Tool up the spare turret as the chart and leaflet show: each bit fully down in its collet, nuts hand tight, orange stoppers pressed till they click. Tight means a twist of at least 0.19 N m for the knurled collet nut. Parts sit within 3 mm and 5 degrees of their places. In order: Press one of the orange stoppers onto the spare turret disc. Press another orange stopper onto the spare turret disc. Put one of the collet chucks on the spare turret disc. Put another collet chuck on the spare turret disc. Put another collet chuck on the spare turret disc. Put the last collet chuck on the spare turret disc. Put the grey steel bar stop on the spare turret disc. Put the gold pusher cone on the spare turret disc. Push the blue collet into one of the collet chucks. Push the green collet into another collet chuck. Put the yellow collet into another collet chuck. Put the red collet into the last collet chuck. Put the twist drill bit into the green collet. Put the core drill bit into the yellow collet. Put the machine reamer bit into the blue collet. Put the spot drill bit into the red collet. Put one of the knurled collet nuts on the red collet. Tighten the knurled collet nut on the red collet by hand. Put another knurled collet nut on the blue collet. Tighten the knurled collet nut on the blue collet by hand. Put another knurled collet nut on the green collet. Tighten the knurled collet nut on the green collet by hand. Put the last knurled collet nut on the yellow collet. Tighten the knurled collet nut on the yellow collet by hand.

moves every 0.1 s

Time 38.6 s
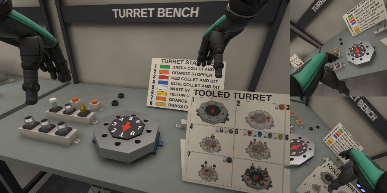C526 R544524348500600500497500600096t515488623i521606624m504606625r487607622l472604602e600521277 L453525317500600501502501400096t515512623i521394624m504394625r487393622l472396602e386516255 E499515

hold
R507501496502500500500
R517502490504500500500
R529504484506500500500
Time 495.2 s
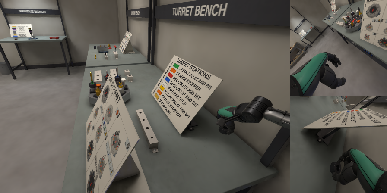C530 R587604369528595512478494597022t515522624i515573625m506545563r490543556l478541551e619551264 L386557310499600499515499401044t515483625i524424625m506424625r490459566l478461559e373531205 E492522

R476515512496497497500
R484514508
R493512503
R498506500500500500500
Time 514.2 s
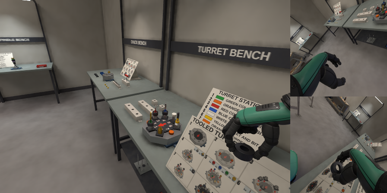C523 R561564317500600500420500560035t515521624i524571625m506570625r490543556l478542551e628529234 L384561322499600499516499401044t515483625i524424625m506424625r490459566l478461559e374544217 E492522

B548525476
B550525476
B551525475
B551526476
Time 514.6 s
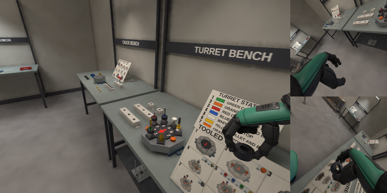C523 R561564317500600500420500560035t515521624i524571625m506570625r490543556l478542551e628529234 L384561322499600499516499401044t515483625i524424625m506424625r490459566l478461559e374544217 E492522

B551526475
B551526475
Rt503519495i498490498m500491498 B551526475
B550526476
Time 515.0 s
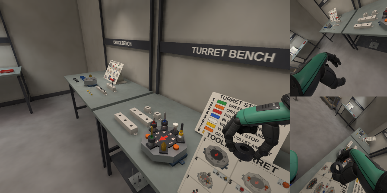C523 R561564317500600500420500560035t515521624i524571625m506570625r490543556l478542551e627529235 L384561322499600499516499401044t515483625i524424625m506424625r490459566l478461559e372544220 E492522

B550526475
B550525476
B549525476
B548524477
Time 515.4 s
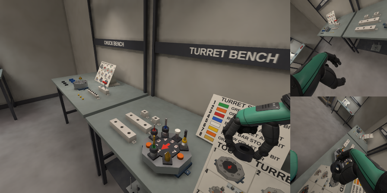C523 R561564317500600500420500560035t517522624i523571625m506570626r490543556l478542551e629529234 L384561321499600499516499401044t515483625i524424625m506424625r490459566l478461559e374544217 E492522

Rt500519496m500491497 B547524477
B546524478
B544523478
B543522479
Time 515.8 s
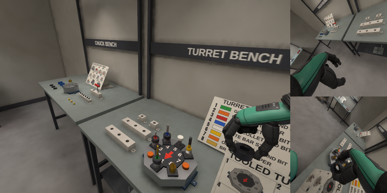C523 R561564317500600500420500560035t516521624i523571625m506570626r490543556l478542551e628529234 L384561321499600499516499401044t515483625i524424625m506424625r490459566l478461559e374544217 E492522

B542521479
B540521480
B538519482
B536518483
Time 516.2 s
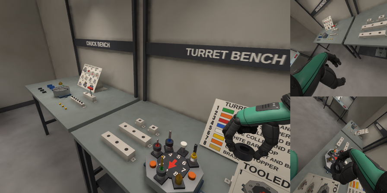C524 R561564317500600500420500560035t516521624i523571625m506570626r490543556l478542551e627529235 L384561321499600499516499401044t515483625i524424625m506424625r490459566l478461559e372544220 E492522

B534517483
B531517484
B529515486
B526514487
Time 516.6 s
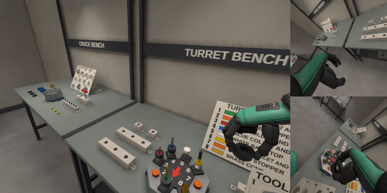C523 R561564317500600500420500560035t516521624i523571625m506570626r490543556l478542551e628529234 L384561321499600499516499401044t515483625i524424625m506424625r490459566l478461559e373544218 E492522

Rt500519495 B524513488
B521512490
B519510491
B516508492
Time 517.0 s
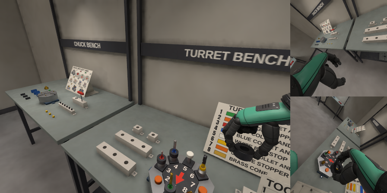C523 R561564317500600500420500560035t515521624i523571625m506570626r490543556l478542551e627529235 L384561321499600499516499401044t515483625i524424625m506424625r490459566l478461559e372544220 E492522

B513507493
B510506495
B508504496
B505502498
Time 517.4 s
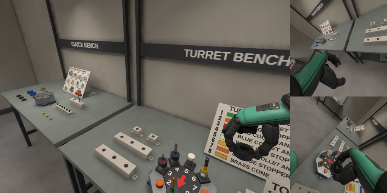C523 R561564317500600500420500560035t515521624i523571625m506570626r490543556l478542551e627529235 L384561321499600499516499401044t515483625i524424625m506424625r490459566l478461559e372544220 E492522

hold
hold
hold
hold
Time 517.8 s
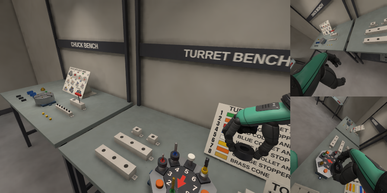C523 R561564317500600500420500560035t515521624i523571625m506570626r490543556l478542551e627529236 L384561322499600499516499401044t515483625i524424625m506424625r490459566l478461559e372544220 E492522

hold
hold
R500480501500494500500
R500461502500487500500
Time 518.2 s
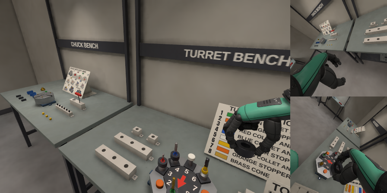C523 R561559317500600500417500555035t515521624i523571625m506570626r490543556l478542551e627529237 L384561322499600499516499401044t515483625i524424625m506424625r490459566l478461559e372544220 E492522

R499449506500483500500
R498449510499481500500
R498454515499480500500
R498463519500480500500
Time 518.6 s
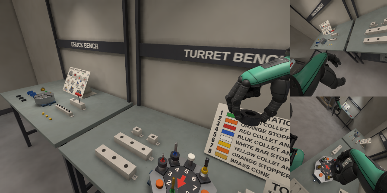C523 R561540322500600500405500531035t515521624i523571625m506570626r490543556l478542551e624540259 L384561322499600499516499401044t515483625i524424625m506424625r490459566l478461559e372544220 E492522

R497473519500480500500
R497482518499480499500
R497488519499480499500e474496539
R496492522500480500500e477488531
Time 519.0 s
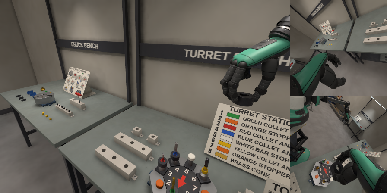C523 R560532330500600499400500503035t515521624i523571625m506570626r490543556l478542551e613543280 L384561321499600499516499401044t515483625i524424625m506424625r490459566l478461559e372544220 E492522

R496497526500480500500e479484525
R496502528500480500500e479484522
R497507527501480500500e482484517
R497513525501480500500e484482513 Le500501501
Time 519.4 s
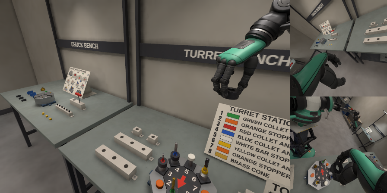C523 R558534340500600499403500477035t515521624i523571625m506570626r490543556l478542551e604537289 L384561322499600499516499401044t515483625i524424625m506424625r490459566l478461559e372544220 E492522

R498520521501480500500e487483509 Le500502501
R498525518501481500500e489484507
R499531514500481500500e490489506
R499536512500480500500e489496507
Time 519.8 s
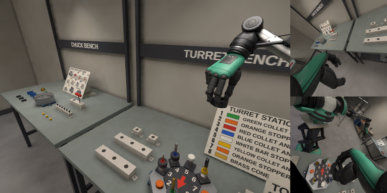C523 R558546349500600499415499448035t515521624i523571625m506570626r490543556l478542551e599531293 L384562322499600499516499401044t515483625i524424625m506424625r490459566l478461559e372544220 E492522

R499545509501480500500e492505507
R499549507501480500500e493511507
R500552504500481500500e494514506
R500556501500482500500e495517506
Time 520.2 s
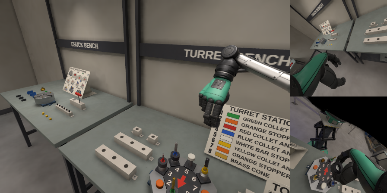C523 R557567351500600499433499426035t515521624i523571625m506570626r490543556l478542551e596534296 L384561321499600499516499401044t515483625i524424625m506424625r490459566l478461559e372544220 E492522

R500557499500482500500
R500556499500482500500
R500554500500483500500
R500549500501484500500
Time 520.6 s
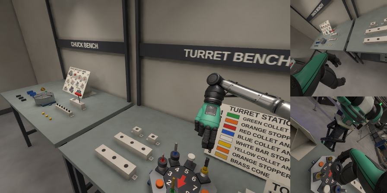C523 R557591351500600499454499411035t515521624i523571625m506570626r490543556l478542551e593543298 L384561321499600499516499401044t515483625i524424625m506424625r490459566l478461559e372544220 E492522

R500538499501488500500
R500525499500492499500
R500511499
R500502500500498500500
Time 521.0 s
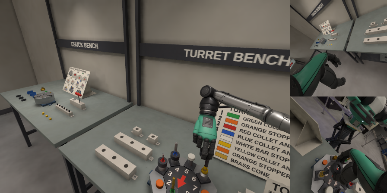C523 R557600351500600500463500407035t515521624i523571625m506570626r490543556l478542551e591547299 L384561321499600499516499401044t515483625i524424625m506424625r490459566l478461559e372544220 E492522

hold
R500499500
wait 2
R506507502
R511514504501500499500e499501500
